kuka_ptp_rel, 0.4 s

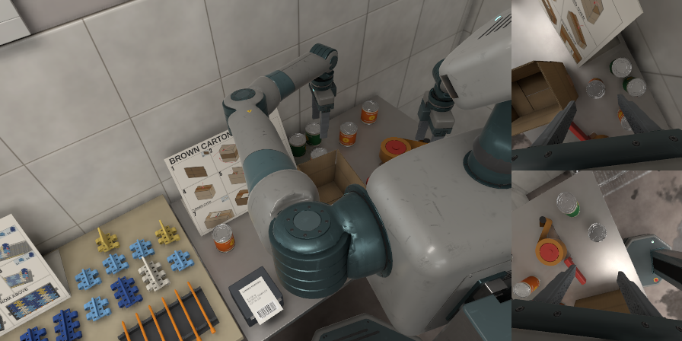R joints 70 60 -85 130 75 -87 0, 451 -290 243, 0 0 -100, -94 34 0, 88. L joints 79 3 -90 63 80 -84 -37, 687 -54 221, 0 0 -100, 99 -14 0, 88. Torso joints 871. Base. Camera -156 338 1077, 64 -11 -76, -29 -95 -10

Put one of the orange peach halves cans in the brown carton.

R: PTP_REL {A1 -3.79, A2 4.76, A3 -1.74, A4 -1.73, A5 -3.65, A6 4.89, A7 -10.37}
L: PTP_REL {A1 -2.22, A2 -0.87, A3 -0.74, A4 -2.20, A5 -1.47, A6 1.96, A7 -0.96}
